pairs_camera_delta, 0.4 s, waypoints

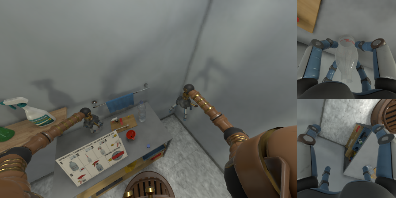R 323 111 1002, 0 68 73, -99 10 -10, 195, tips 0 -110 179, 109 0 179, 0 109 179, -109 0 179. L -557 281 1029, -14 60 78, 22 79 -57, 79, tips 0 49 179, 49 0 179, 0 -49 179, -49 0 179. Base. Camera 1038, 0 -68 -74

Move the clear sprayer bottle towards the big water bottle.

R: position x=+0 y=+0 z=+0 | L: position x=+0 y=+2 z=+2 rotation rx=+0.2 ry=-0.1 rz=+0.1 grip=-26 thumb thumb_x=+0 thumb_y=-10 thumb_z=-2 index index_x=-15 index_y=+0 index_z=-4 middle middle_x=+0 middle_y=+14 middle_z=-3 ring ring_x=+15 ring_y=+0 ring_z=-4 | base forward=+0 left=+0 turn_left=+0.0
